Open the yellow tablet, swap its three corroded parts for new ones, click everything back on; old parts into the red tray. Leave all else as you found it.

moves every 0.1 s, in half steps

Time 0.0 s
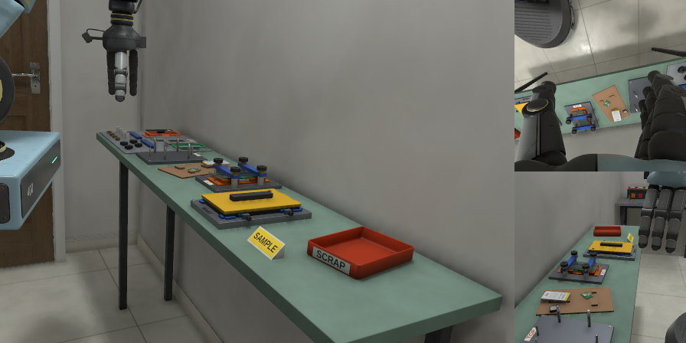C513 R407529580500600500476500597152t500408676i530590678m500590678r470590678e420409478

hold
R510504492t500503500i500497500m500497500r500497500
R527510482500498500500t500507500i500493500m500493500r500493500
R550518465500496500500t500510500i500490500m500490500r500490500
R569526452500494500500t500510499i500490499m500490499r500490499
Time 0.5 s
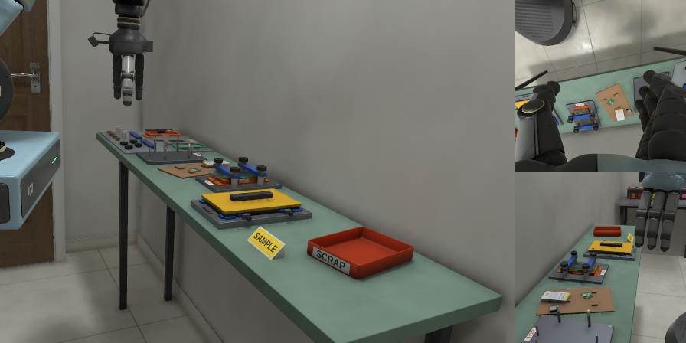C513 R412531577500600500475500597144t500415677i530582679m500582679r470582679e421408475

R583532441500492500500t500509499i500490499m500490499r500490499
R589534440500492500500t500507500i500490500m500490500r500490500
R589534438500492500500t500506500i500490500m500490500r500490500
R587532438500494500500t500507500i500490500m500490500r500490500
R589532438500494500500t500507499i500489500m500489500r500489500
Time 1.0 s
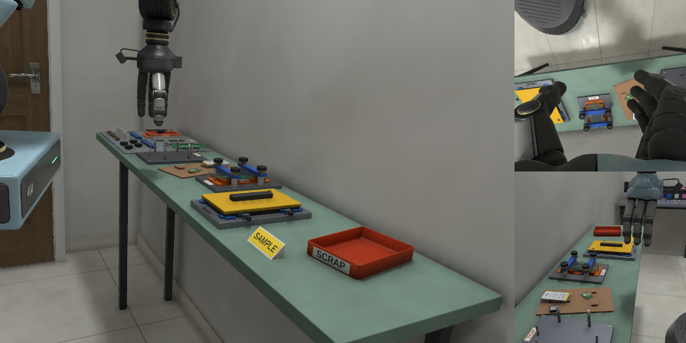C513 R437541559500600500468500595113t500428676i530565678m500565678r470565678e427406465

R589534440500492500500t500508499i500489500m500489500r500489500
R589536440500492498500t500508500i500489500m500489500r500489500
R589534440500494498500t500509500i500489500m500489500r500489500
R587534438500494498500t500510500i500489500m500489500r500489500
R589534438500492500500t500510500i500489500m500489500r500489500
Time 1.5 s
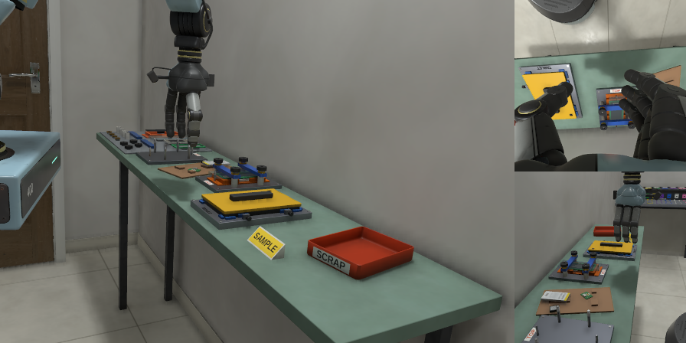C513 R461550542500600500461500592084t500440676i530547678m500547678r470547678e435407458

R587534438500492500500t500510500i500488500m500488500r500488500
R589534438498494498500t500510500i500488500m500488500r500488500
R589534440500494498500t500510500i500495500m500495500r500495500
R587534440500492498500t500511500i500495500m500495500r500495500
R587534438500492500500t500511500
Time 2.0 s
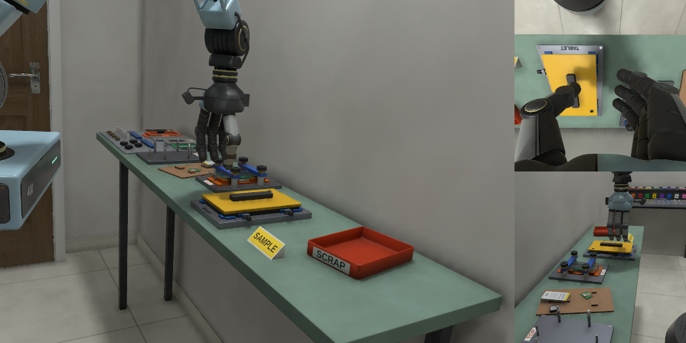C513 R484560526500600500454500589058t500454676i530535678m500535678r470535678e446410451

R587532440500494500500t500512500i500497500m500497500r500497500
R575528449500494498500t500504499i500497499m500497499r500497499
R553522460t500515496i500491498m500491498r500491498
R528512478500498498500t500502500i500499500m500499500r500499500
R512504491t500505499i500499500m500499500r500499500
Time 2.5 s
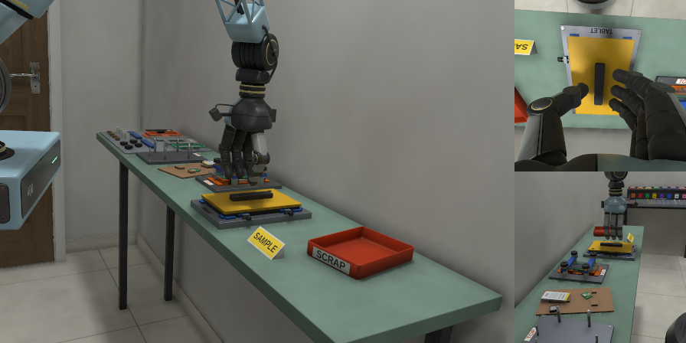C513 R498565515500600500451500587038t500467674i530529677m500529677r470529677e455415446

Rt500498501i500504501m500504501r500504501
Rt500499501
hold
Rt500499501
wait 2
R505510503
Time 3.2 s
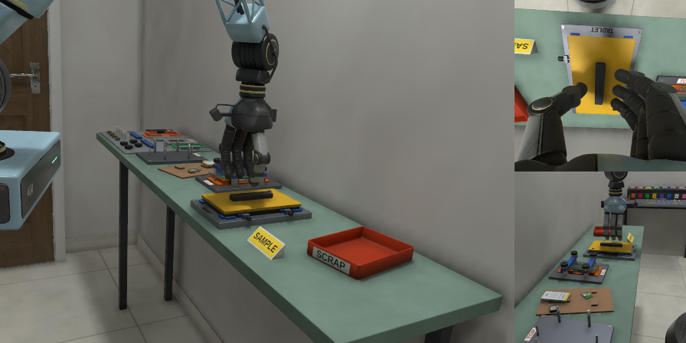C513 R498565515500600500451500587044t500465676i530532678m500532678r470532678e455415446

R510522506
R514532507
R513532505500498500500
R509528502
R504522501500500500500
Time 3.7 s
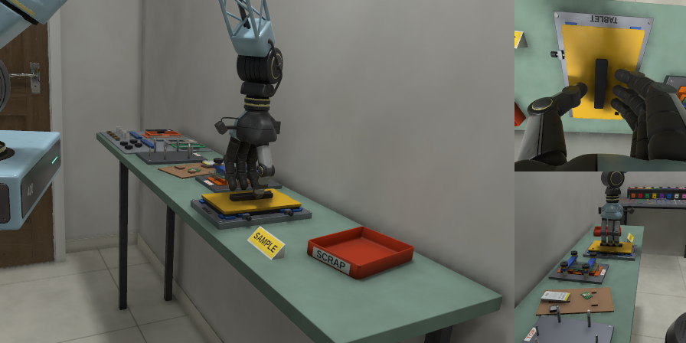C513 R501572517500600500451500587044t500465676i530532678m500532678r470532678e461419449

R500516500
R500514500
hold
R498504500
R498500500
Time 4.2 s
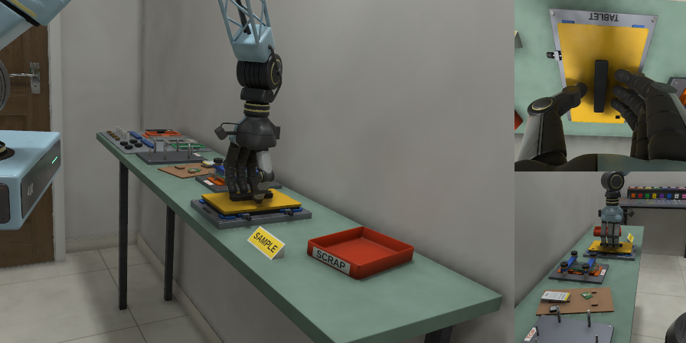C513 R501575517500600500451500587044t500465676i530532678m500532678r470532678e462421450

hold
hold
R500502500
R500506500
hold
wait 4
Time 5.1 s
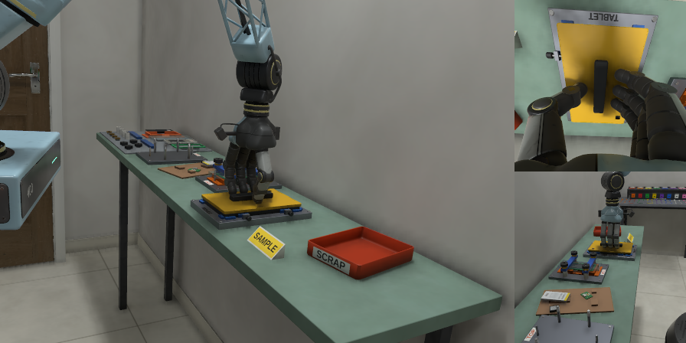C513 R501576517500600500451500587044t500465676i530533678m500533678r470532678e463421451

R504502501502500502500
R507502503507500505500t500502500i500499500m500499500r500499500
Rt500505500i500496500m500496500r500496500
hold
Rt500505500i500496500m500496500r500496500
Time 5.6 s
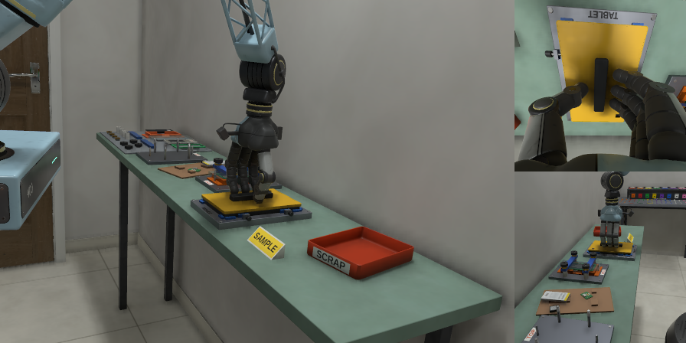C513 R502575517498600502451497587039t500466676i530529678m500529678r470529678e464421449

Rt500505500i500496500m500496500r500496500
Rt500505500i500496500m500496500r500496500
Rt500506499i500496500m500496500r500496500
R500504502i500496500m500496500r500496500
Rt500506499i500496500m500496500r500496500
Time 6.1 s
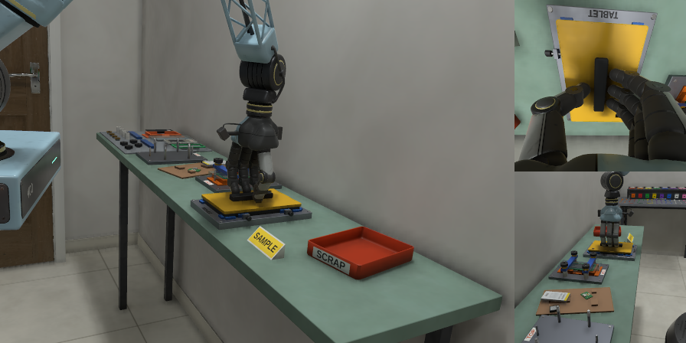C513 R502575517498600502451497587029t500470676i530523678m500523678r470523678e464421449

Rt500505500i500496500m500496500r500496500
Ri500496500m500496500r500496500
Rt500504500i500496500m500496500r500496500
Rt500505500i500496500m500496500r500496500
Rt500505500i500501500m500501500r500501500
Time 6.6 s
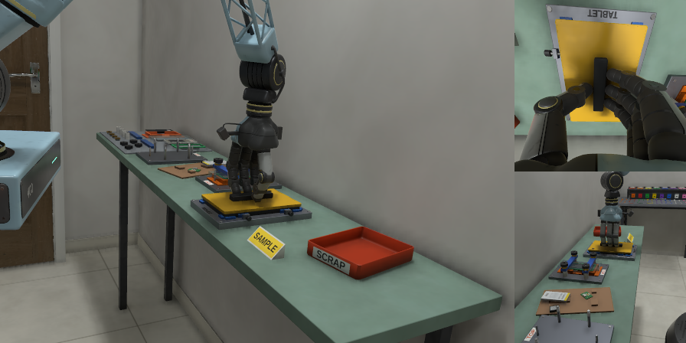C513 R502575518498600502451497587021t500474676i530519678m500519678r470519678e464421449

Rt500505500
Rt500505500
Rt500506500
hold
Rt500502499
Rt500514495i500493498m500493498r500493498
Rt500526488i500486495m500486495r500486495
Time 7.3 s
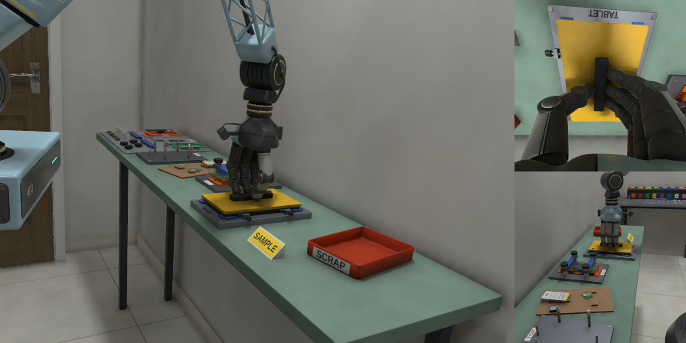C513 R502575517498600502451497587017t500479676i530520678m500520678r470520678e464421449

Rt500535481i500481493m500481493r500481493
Rt500533482
Rt500533482
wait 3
R498498500
R498496500
R498492500
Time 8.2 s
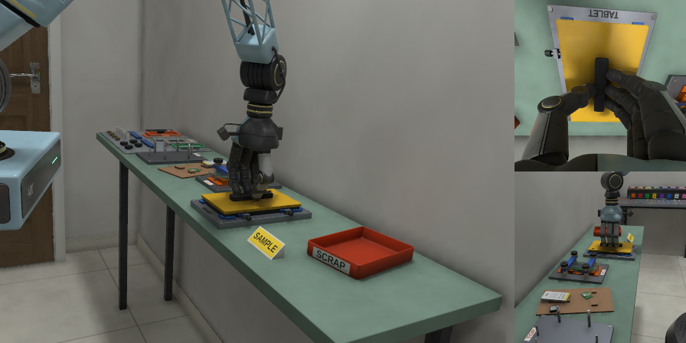C513 R502576517498600503451497587015t500480675i530519678m500519678r470519677e464421448

R498488500
R498484502
R498480502
R498478500
R500480500
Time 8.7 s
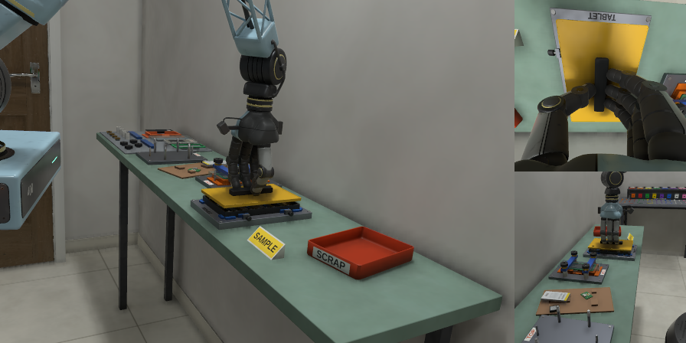C513 R502572517498600503451497587015t500480675i530519678m500519678r470519678e462420447

R500484500
hold
hold
hold
hold
R506488489500504500500
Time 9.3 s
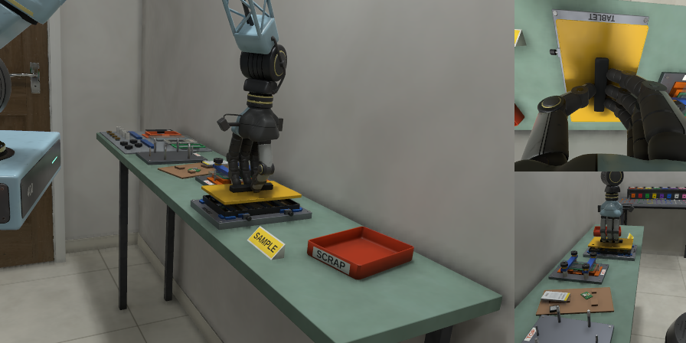C513 R502570518498600503451496587015t500480675i530519678m500519678r470519678e462419446

R510478471500510500500e491488475
R520482440500520500500
R530494414500530500500
R535500400500536500500
R538500393500536500500
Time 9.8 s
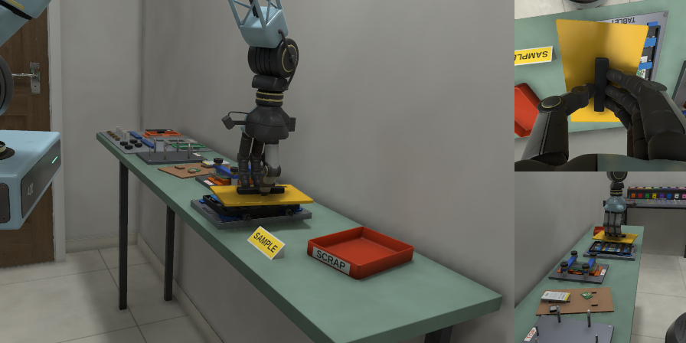C513 R508568501499600503470497595015t500480675i530519678m500519678r470519678e458415437

R536498394500536500500
R537498396500536500500t500532484i500482493m500482493r500482493
R534500402500534500500
R535500406498534500500
R534500404498534500500
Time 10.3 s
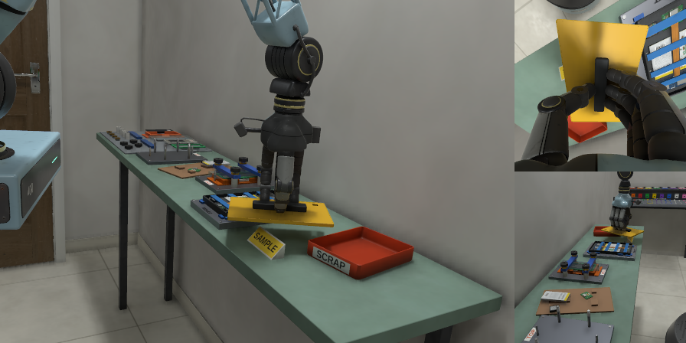C513 R517568474500600504502496600015t500480675i530519678m500519678r470519678e455412427

R535500400498534500500
R535502396500536500500
R537504396500538498500
R536504394498536498500
R537502396498536500500
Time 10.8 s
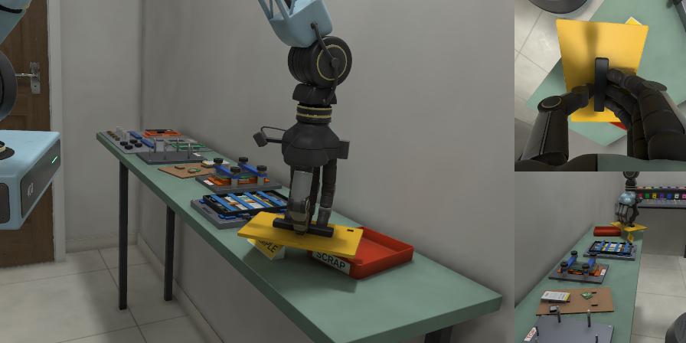C513 R526568446501600503535496594015t500480675i530519678m500519678r470519678e455412417

R537504396500536500500
R535508400500536498500
R528528420500528498500
R521548444498520500500
R511552467498512500500
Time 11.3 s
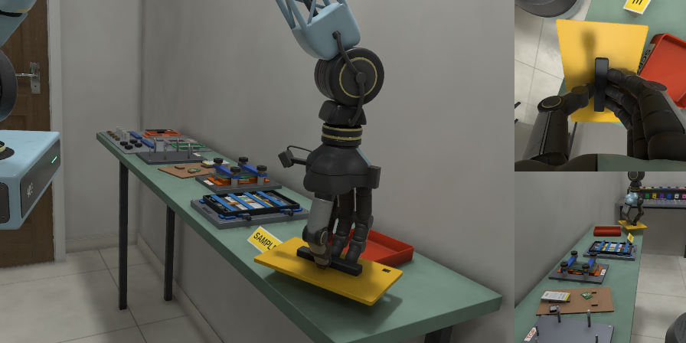C513 R534573425502600503558496581015t500480675i530519678m500519678r470519678e460417410

R503542487
R499528496
R500522498t500524489i500486495m500486495r500486495
R502512500t500509497i500495499m500495499r500495499
Rt500499500i500501500m500501500r500501500
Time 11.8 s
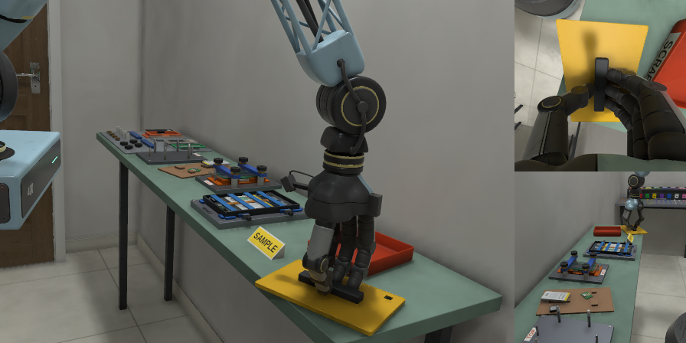C513 R535582421502600503561497579016t500480675i530519678m500519678r470519678e465421409

hold
hold
Rt500500499i500501500m500501500r500501500
Rt500498500i500503500m500503500r500503500
Rt500493500i500507500m500507500r500507500
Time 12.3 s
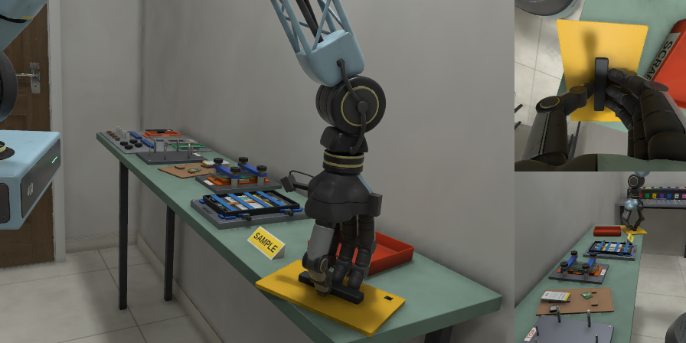C513 R535582421502600503561497579021t500477675i530522678m500522678r470522678e465421409

Rt500490500i500508500m500508500r500508500
Rt500493500
hold
hold
hold
hold
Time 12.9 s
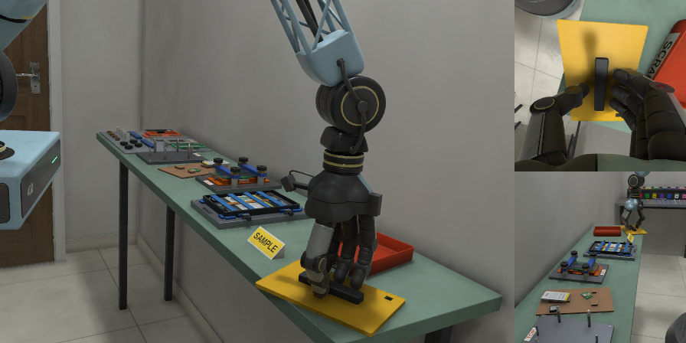C513 R535582422502600503561497579037t500469676i530530678m500530678r470530678e465421409

R498482500t500503500i500496500m500496500r500496500
R495468507500502500500t500507500i500493500m500493500r500493500
R481466533500506500500t500510500i500490500m500490500r500490500
R465476563500508500500t500511500i500489500m500489500r500489500
R455482586500510500500t500503499i500498499m500498499r500498499
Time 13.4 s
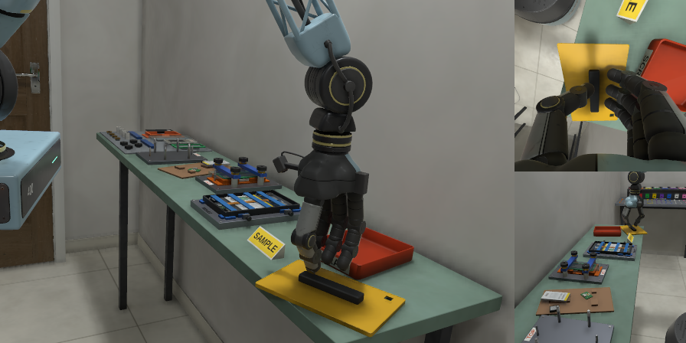C513 R530575431502600502565497576016t500479676i530519678m500519678r470519678e459416414

R449488593500512502500t500514495i500492497m500492497r500492497
R447494596498514502500t500502500i500497500m500497500r500497500
R445496596498514502500t500502501
R443496596500512502500t500500501i500501501m500501501r500501501
R445496596500512502500t500515494i500492497m500492497r500492497
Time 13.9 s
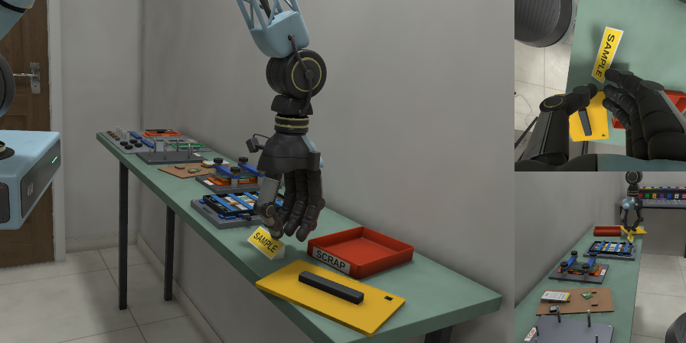C513 R517574453502600501573498569009t500483675i530516678m500516678r470516678e453411429

R447496596500512500500t500500501i500499500m500499500r500499500
R446498598500512500500t500506498i500496499m500496499r500496499
R445498596500514502500t500493504i500503502m500503502r500503502
R447496596500514502500t500495502
R445498596500512502500
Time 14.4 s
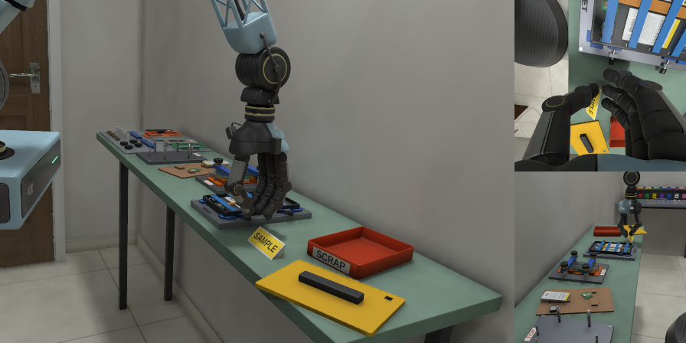C513 R502573482501600500581499558005t500485675i530514678m500514678r470514678e446409445

R445500596500512502500m500501500
R447500596500512502500e486504546
R448500591500512502500
R458500571500510502500
R472502549500506502500
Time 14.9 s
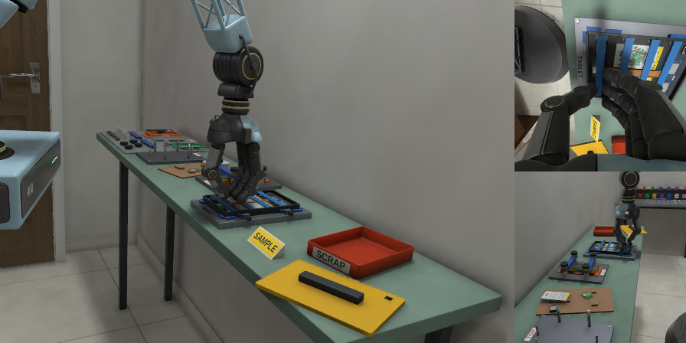C513 R489573504500600500587500550007t500484675i530514678m500515678r470514678e442409457

R487502525
hold
hold
hold
hold
hold
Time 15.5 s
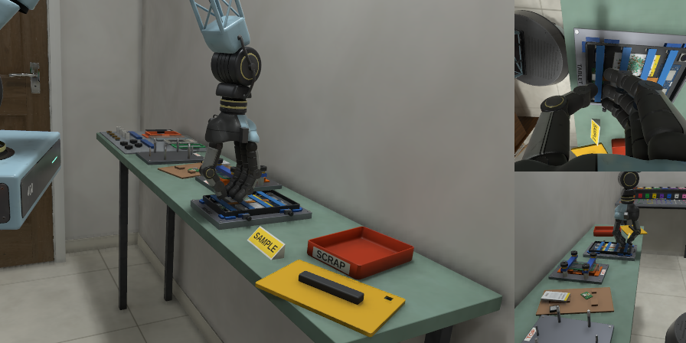C513 R488574506499600500587500549007t500484675i530514678m500515678r470514678e442410459

hold
R500508500500502498500
R502516500
R502518500
R502514500
hold
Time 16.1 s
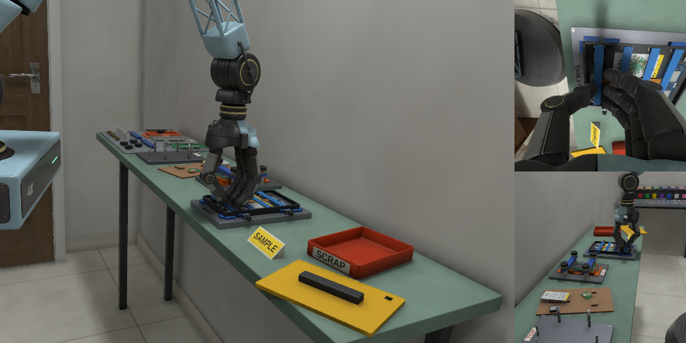C513 R489577506500600500587500549007t500484675i530514678m500515678r470514678e443411461

hold
Rt500501500i500498500m500499500r500498500
Rt500504500i500495500m500495500r500495500
Ri500495500r500495500
Rt500504500i500495500m500495500r500495500
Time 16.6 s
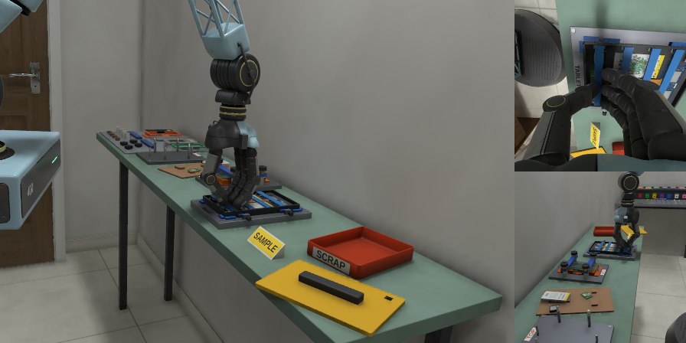C513 R488577506500600500587500549000t500487675i530510678m500511678r470510678e443411461

Rt500504500i500496500m500495500r500496500
Rt500499500i500499500m500499500r500499500
Rt500508497i500495498m500495498r500495498
Rt500504499i500497499m500497499r500497499
Rt500515494i500492497m500492497r500492497
Rt500510495i500496498m500494497r500496498
Rt500511495i500495498m500493497r500495498
Rt500523487i500489494m500486493r500489494
R500498500t500532480i500484492m500481491r500484492
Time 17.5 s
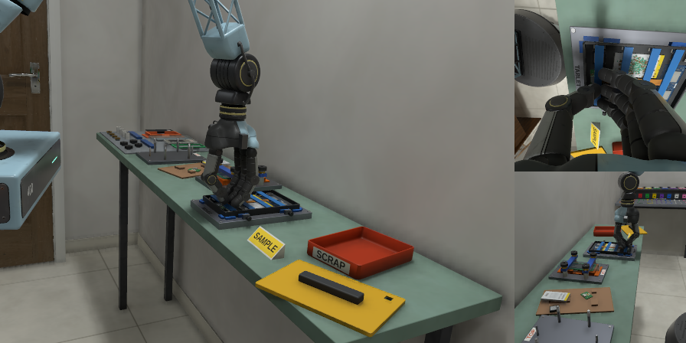C513 R488577506500600500587500549000t500490675i530505677m500508678r470505677e443411461

R500494500
R500488500
R500484500
R500486498
R500486500t500531480
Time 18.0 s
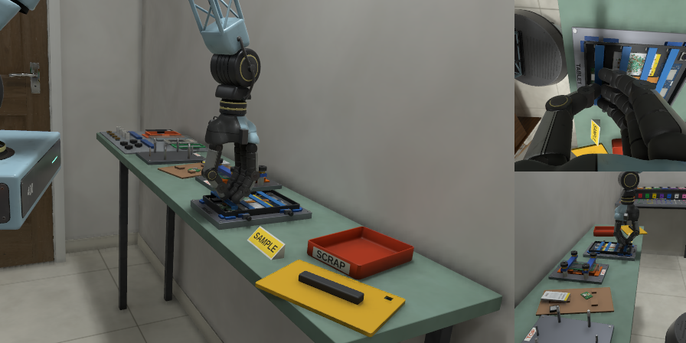C513 R489574506500600500587500549000t500490675i530505677m500508678r470505677e442410460

R500482500
R500488500
Rr500483491
Ri500483491
hold
hold
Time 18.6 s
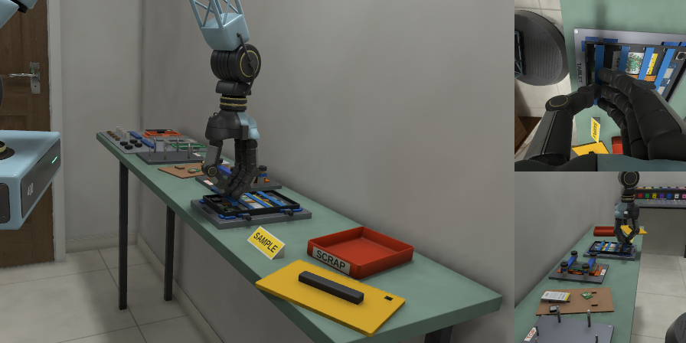C513 R488572506500600500587500549000t500490675i530505678m500508678r470505678e440409459

R488498513
R473496528
R455498549
R440500564
R434500574
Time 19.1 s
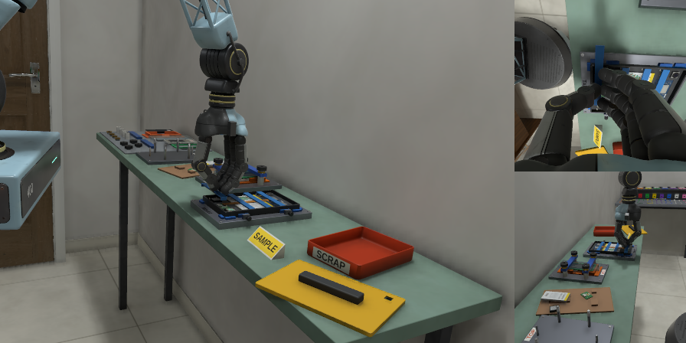C513 R482572513500600500587500549000t500490675i530505678m500508678r470505678e436409464

R430500575
R430508575
R434516572
R442530564
R452538551
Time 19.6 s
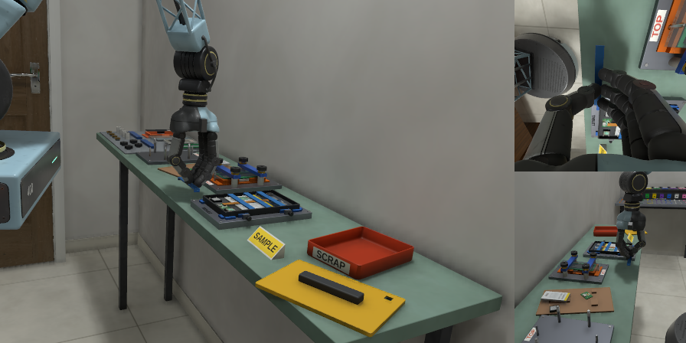C513 R464574533501600499587500549000t500490675i530505678m500508678r470505678e431412476

R468534534502498502500
R482526518
R492518508
R495516505500500500500
Rt500523487i500489494m500488494r500489494
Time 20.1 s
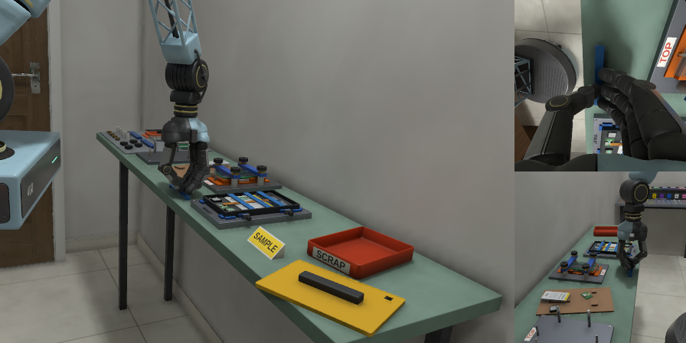C513 R458582540500600500587500549000t500490675i530505678m500508678r470505678e432416483

Rt500506496i500500498m500498498r500500498
Rt500494500i500508500m500506500r500508500
R500500500t500493501i500509501r500509501
Ri500508502r500508502
hold
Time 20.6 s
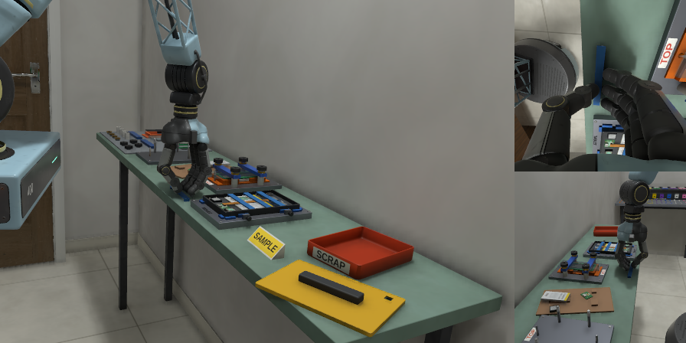C513 R458583540500600500587500549005t500485675i530513678m500513678r470514678e432416484

Ri500501500r500501500
hold
Rm500501500
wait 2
R507486494
R518474488
R539466473
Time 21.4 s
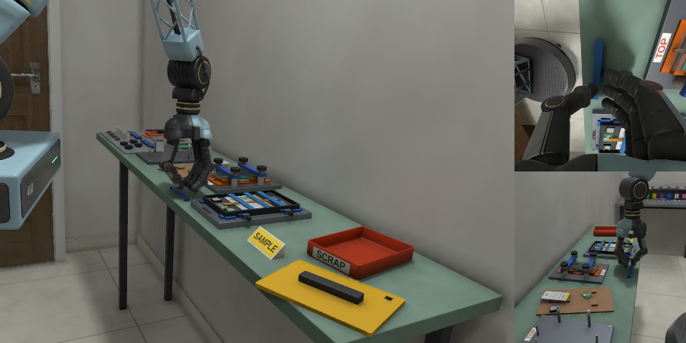C513 R460579538500600500587500549007t500484676i530514678m500515678r470514678e432415481

R563466460
R577472450
R583478447
R582488445
R584496445
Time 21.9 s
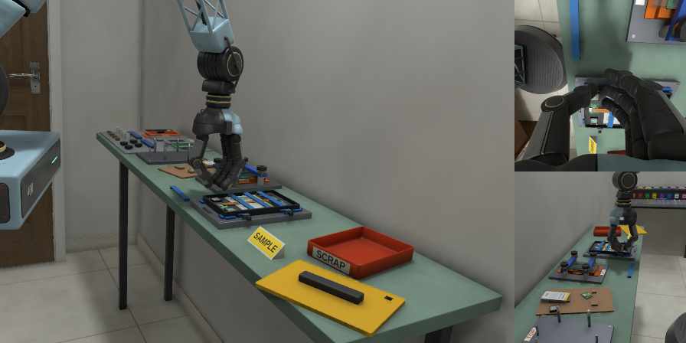C513 R481573525500600500587500549007t500484676i530514678m500515678r470514678e438412470

R582500445
R577502450
R561502460
R541502473
R520500487
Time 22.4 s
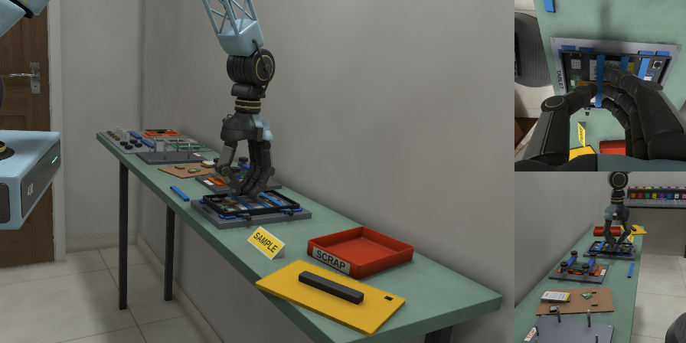C513 R496574515500600500587500549007t500484676i530514678m500515678r470514678e446414464

R505500497
hold
R500500500500502500500
hold
hold
hold
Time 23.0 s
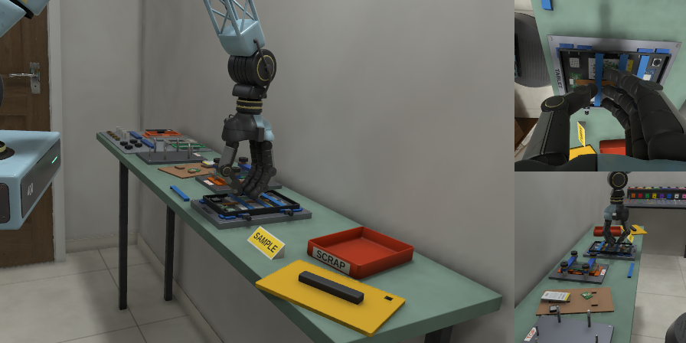C513 R497574514500600500587500549007t500484676i530514678m500515678r470514678e446414464

R500506500
R500514500
R500518500
R498514500
hold
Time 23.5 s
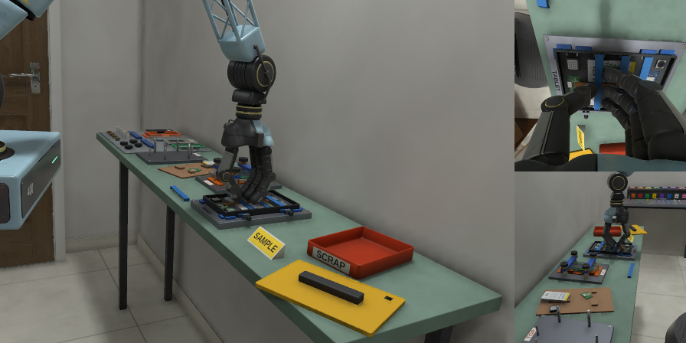C513 R497577514500600500587500549007t500484676i530514678m500515678r470514678e448415465

R500502500
Rt500501500i500499500m500499500r500499500
Rt500504500i500495500m500496500r500495500
hold
Rt500505500i500495500m500496500r500495500
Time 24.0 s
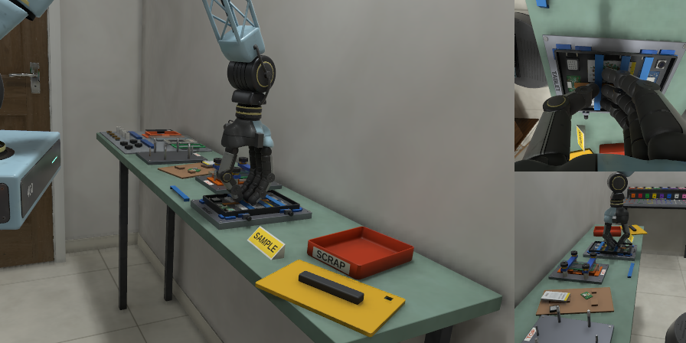C513 R497577514500600500587500549002t500486676i530511678m500512678r470511678e448416465

Rt500505500i500496500m500496500r500496500
Ri500497500m500496500r500497500
R500500500t500508496i500496498m500496498r500496498
Rt500520490i500489495m500489495r500489495
Rt500524487i500488494m500487494r500488494
Rt500524487i500488495m500486494r500488495
Rt500532480i500483492m500481492r500483492
R500498500
hold
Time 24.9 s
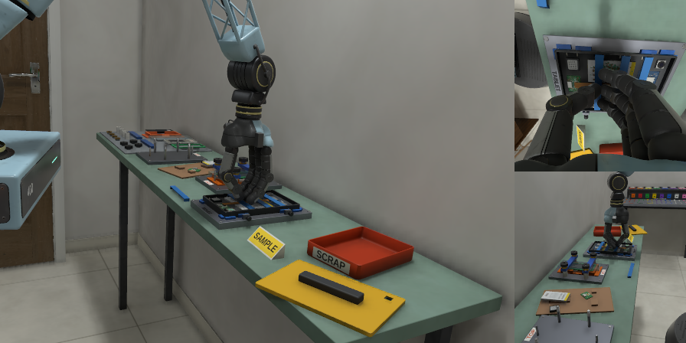C513 R497577514500600500587500549000t500491675i530506677m500508678r470506677e448415465

R500494500500502500500
R500488500
R500486500m500482491
R500488500
R500486500
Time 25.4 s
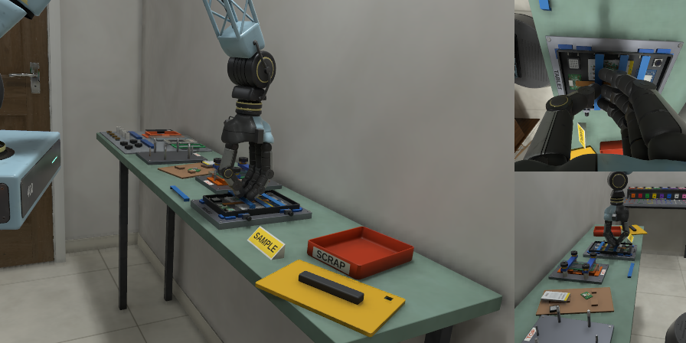C513 R497575514500600500588500548000t500491675i530506677m500508678r470506677e447414464

R500482500
R500486498
hold
R500500500
hold
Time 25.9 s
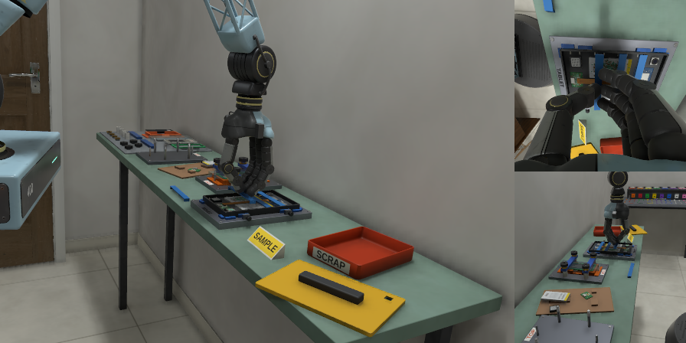C513 R497572514500600500588500548000t500491675i530506677m500508678r470506677e445413463

hold
hold
R488498511
R473496526
R453496547
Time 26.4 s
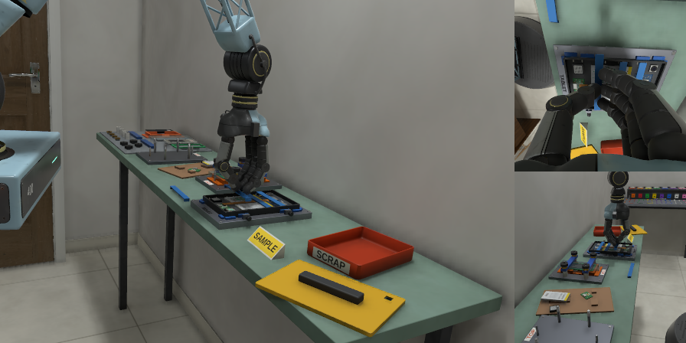C513 R494572517500600500588500548000t500491675i530506677m500508678r470506677e444413464

R438500563
R430502573
R428502575
R430506573
R429516571
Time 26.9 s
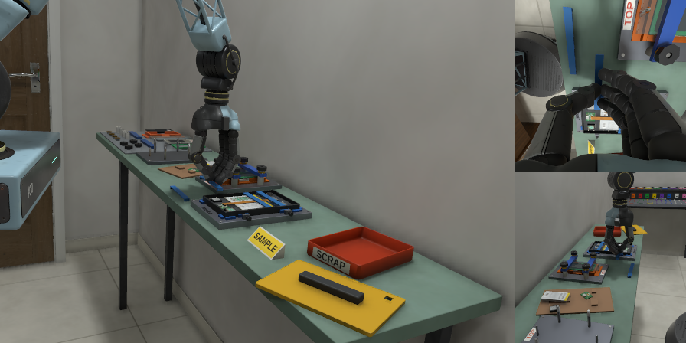C513 R477572535500600500588500548000t500491675i530506677m500508678r470506677e437414475

R438530563
R450538550
R466534534
R482524520
R492518508
